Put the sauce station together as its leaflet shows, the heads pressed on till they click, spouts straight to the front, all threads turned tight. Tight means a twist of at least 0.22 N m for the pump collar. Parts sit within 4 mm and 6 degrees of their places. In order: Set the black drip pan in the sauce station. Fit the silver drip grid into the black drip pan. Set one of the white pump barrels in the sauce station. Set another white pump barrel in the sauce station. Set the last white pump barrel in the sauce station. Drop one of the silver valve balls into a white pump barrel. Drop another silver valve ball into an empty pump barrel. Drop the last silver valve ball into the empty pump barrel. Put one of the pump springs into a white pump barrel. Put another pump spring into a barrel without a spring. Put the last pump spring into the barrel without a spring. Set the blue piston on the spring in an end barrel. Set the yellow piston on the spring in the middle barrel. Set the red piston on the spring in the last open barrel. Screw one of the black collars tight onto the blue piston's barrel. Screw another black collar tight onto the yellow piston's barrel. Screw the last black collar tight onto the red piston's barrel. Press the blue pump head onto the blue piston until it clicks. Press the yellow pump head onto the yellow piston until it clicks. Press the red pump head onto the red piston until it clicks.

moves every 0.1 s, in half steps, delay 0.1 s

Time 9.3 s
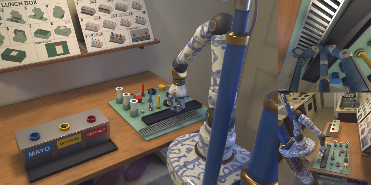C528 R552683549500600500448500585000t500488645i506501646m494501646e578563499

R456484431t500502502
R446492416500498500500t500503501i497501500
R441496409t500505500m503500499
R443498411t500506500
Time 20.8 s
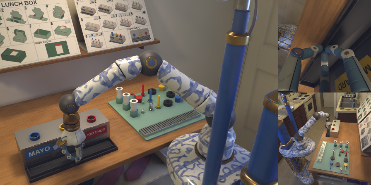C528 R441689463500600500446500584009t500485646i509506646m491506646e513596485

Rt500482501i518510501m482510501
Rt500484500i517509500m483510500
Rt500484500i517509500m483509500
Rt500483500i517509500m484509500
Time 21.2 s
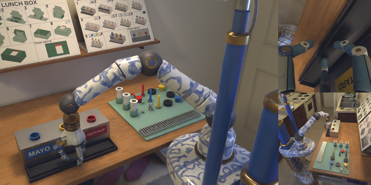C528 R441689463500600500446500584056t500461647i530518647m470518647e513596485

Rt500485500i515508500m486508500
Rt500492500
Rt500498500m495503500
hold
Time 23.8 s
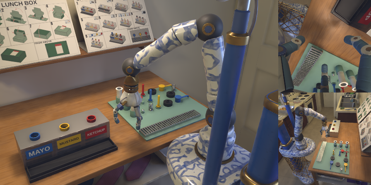C528 R498668502499600499446500584097t500443647i549528647m451528647e563562487

R590506562
R591506564
R590506562
R590506562
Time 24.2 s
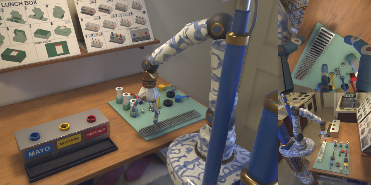C528 R517670515499600499446500584097t500443647i549528647m451528647e572560480

R590506562
R590506562
R588506563
R591506564
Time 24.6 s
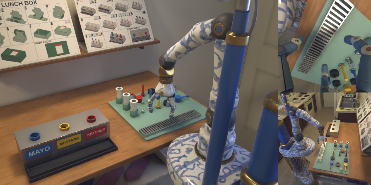C528 R536671528499600499446500584097t500443647i549528647m451528647e576559478

R591506564
R590508565
R590508565
R583510560
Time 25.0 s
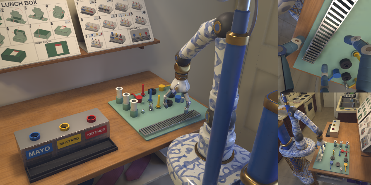C528 R555673541499600499446501584097t500443647i549528647m451528647e578559482

R571512551
R552518538
R529520522
R511516509
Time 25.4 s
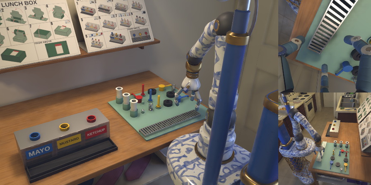C528 R569676551500600499446501584097t500443647i549528647m451528647e580561489

R502508503502500499500
hold
hold
hold
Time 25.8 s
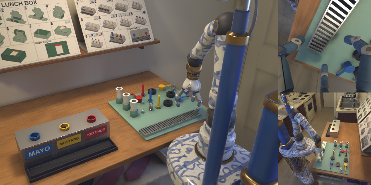C528 R569678551500600500446500584097t500443647i549528647m451528647e580561491

R500506500
R500516500
R502528499
R503538498503502501500e510508525
R502540499
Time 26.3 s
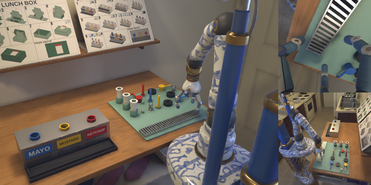C528 R570681551500600499446501584097t500443647i549528647m451528647e580562494

R502536499
R499528498
R500520500
R500510500
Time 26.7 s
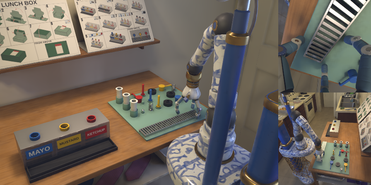C528 R570689551500600501447499585097t500443647i549528647m451528647e582564499

hold
hold
hold
R500500500t500523500i482490500m518490500
Rt500529500i480489500m519489500
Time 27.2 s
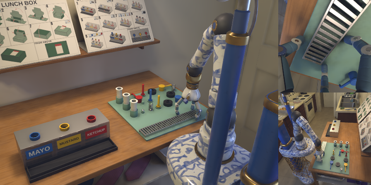C528 R570690551500600501447499584097t500443647i549528647m451528647e582564500

Rt500525499i481490500m518489500
Rt500527496i483489498m516489498
Rt500532493i484486497m515486498
Rt500533491i489485498m512486498
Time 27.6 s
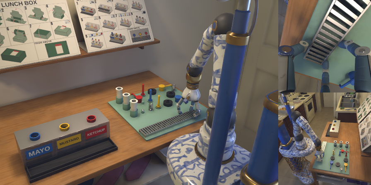C528 R570690551500600501447500585065t500460649i533524648m466524648e582564500

R499502503500500500500t500531491i492484498m509484498
Ri493483498m508483498
Rm506483498
R498502501
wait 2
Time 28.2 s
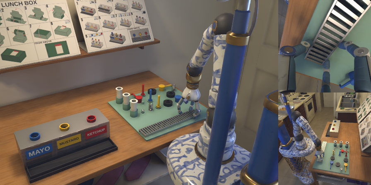C528 R570690551500600500447500584064t500462650i532525649m467526649e582564500

R498490501
R497478499
R493466493
R481462486
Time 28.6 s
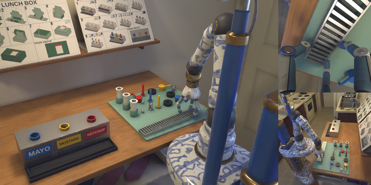C528 R570687551500600501447500585064t500462650i532526649m467526649e582563498

R458468473
R435478457
R420484445500500500500
R413488443
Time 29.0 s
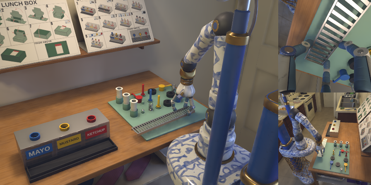C528 R559681544501600501447499585064t500462650i532526649m467526649e579561490

R411490439500502500500
R409490440
R409488440
R407488440498500501500
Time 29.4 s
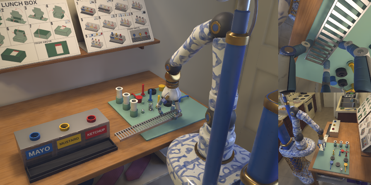C528 R540679532502600503447499585064t500462650i532526649m467526649e575560483

R407488440
R407490440498500501500
R408490439498502501500
R408490439498502501500
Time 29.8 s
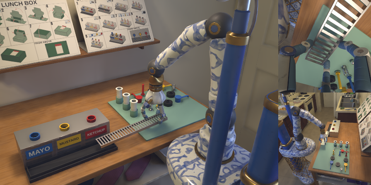C528 R521676519503600503448499585064t500462650i532526649m467526649e571560483

R408490442
R410490442
R419496448
R435502457
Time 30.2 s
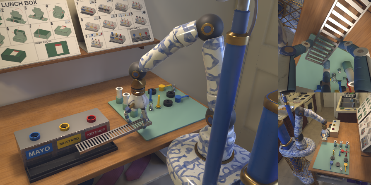C528 R502674507504600503448499586064t500462650i532526649m467526649e564562487

R461510474
R481514486
R493510497
R498504501498500501500
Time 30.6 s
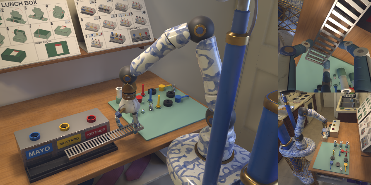C528 R495677502504600503448499586064t500462650i532526649m467526649e557565490

R500500500
hold
R500498500
R497500507
R493504512
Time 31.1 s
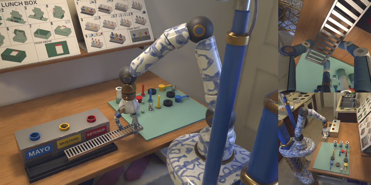C528 R494677502504600503448500586064t500462650i532526649m467526649e556565491

R490508514500498500500
R490512514
R494516509
R498518504e490508517
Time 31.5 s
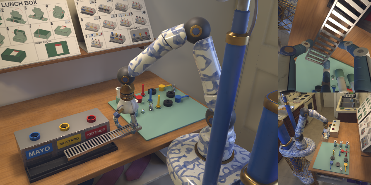C528 R493679504504600503448500585064t500462650i532526649m467526649e554567493

R500518500e493508514
R500514500
hold
hold
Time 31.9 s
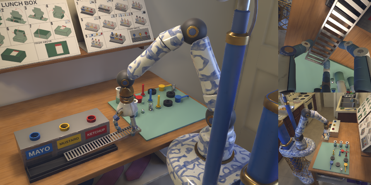C528 R492683505504600503448500585064t500462650i532526649m467526649e552568496

R500500500
hold
Rt500508498i509505500m491505500
Rt500468497i523513499m477513499
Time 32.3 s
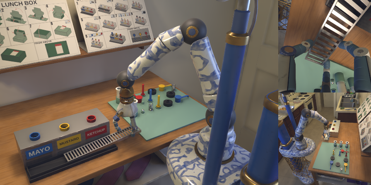C528 R492683505504600503448500585065t500462650i532526650m467527649e552568496

Rt500463497i525513498m475513498
R502500499500500500500t500464495i521510496m479509496
Rt500494497i503497498m497497498
R500500500t500510500i495492499m505492500
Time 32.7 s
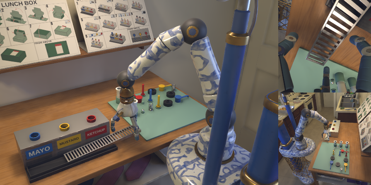C528 R492683505504600503448500585126t500426646i557539647m442539647e552568496

Rt500514501i493492500m507492500
Rt500510501i496495500m505495500
Rt500505500
Rm501498500
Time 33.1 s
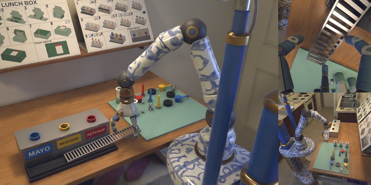C528 R492683505504600503448500585102t500440647i551530647m449531647e552568496

hold
hold
hold
R497500507
R496500515i500499499
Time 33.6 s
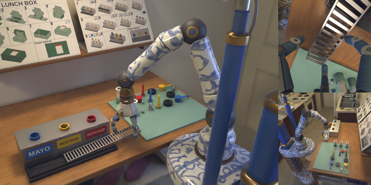C528 R492683505504600503448500585101t500442647i550530647m450529647e552568496

R510498522
R529496529
R553494539
R570496547
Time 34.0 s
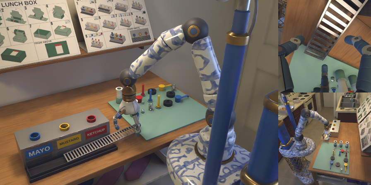C528 R496683510504600503447500585100t500442647i550529646m450529647e554568497

R577494550
R573494545
R560496532
R547498516
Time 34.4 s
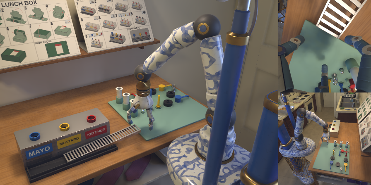C528 R512682520504600503448500585100t500442647i550529646m450529647e563564494

R541498489
R539498464
R530498456
R515500458
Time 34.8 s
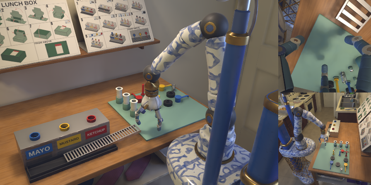C528 R520681516504600503448499585100t500442647i550529646m450529647e568562488

R495502467
R475504473
R461504474
R454504471
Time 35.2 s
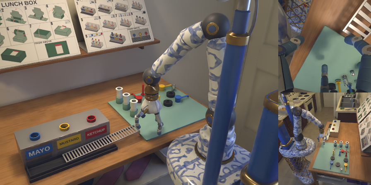C528 R518682509504600503448500585100t500442647i550529646m450529647e568561485

R449506467i501500501
R445506465500500500500
R442506464
R444504463i501500500
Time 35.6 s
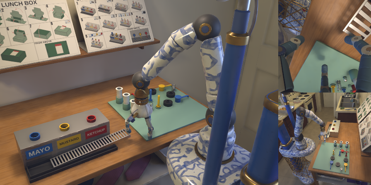C528 R507683502505600503448500585100t500442647i550529647m450529647e562563489

R445504465
R449504467i502501499e465516516
R463502477
R477500484i501500499
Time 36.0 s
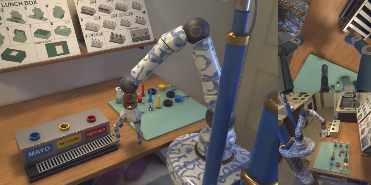C528 R495684495505600503448500585101t500442647i551529647m450529647e553566492

R486500490i500500499
R490500492i499500500
R489500495i499500501
R491500494
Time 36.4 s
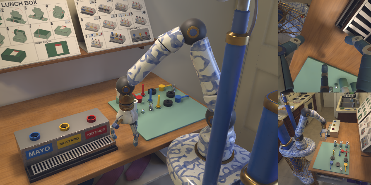C528 R492684493505600503448500585100t500442647i550529646m450529647e551568493

R491500494
R491500494i502499501
R492500496i503500501
R495500496i504500500
